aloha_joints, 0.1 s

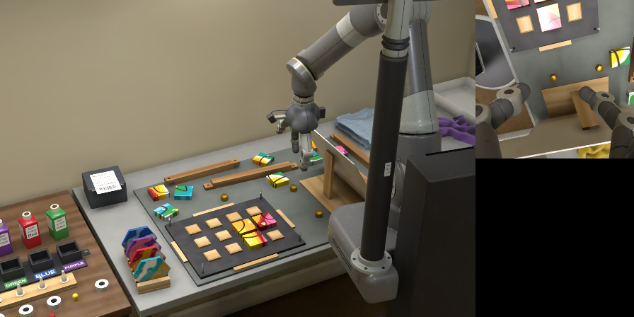R joints 8 20 25 118 -26 49 18, 517 114 244, 5 0 -100, 100 -8 5, 66, tips 0 -46 175, 30 125 157, 0 44 178, -30 125 157. Torso joints 836. Base. Camera -1204 769 1363, 82 -22 -52, -27 -96 -1
[0.135, 0.345, 0.442, 2.061, -0.462, 0.859, 0.306, 0.44, 0.000, -0.046, 0.175, 0.030, 0.125, 0.157, 0.000, 0.044, 0.178, -0.030, 0.125, 0.157, 0.836, 0.000, 0.000, 0.000]

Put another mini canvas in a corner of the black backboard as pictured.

[0.179, 0.269, 0.376, 2.041, -0.411, 0.961, 0.419, 0.44, 0.000, -0.046, 0.176, 0.030, 0.124, 0.157, 0.000, 0.044, 0.178, -0.030, 0.124, 0.157, 0.836, 0.000, 0.000, 0.000]
